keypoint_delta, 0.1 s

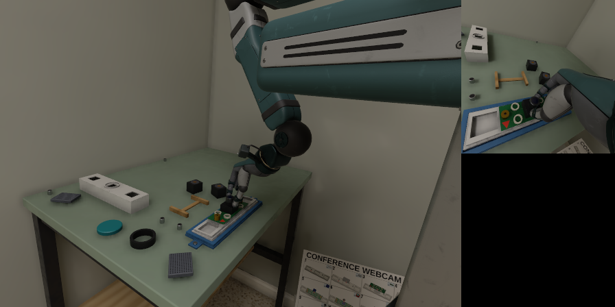R 23 275 561, -33 94 -8, -26 -1 97, 10, tips 7 28 124, 16 62 125, 7 44 70. Base. Camera 1133, 2 26 96, 100 -8 0

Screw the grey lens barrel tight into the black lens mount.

R525512494445477518458477511t506500501i500501500m500500502 B500500500
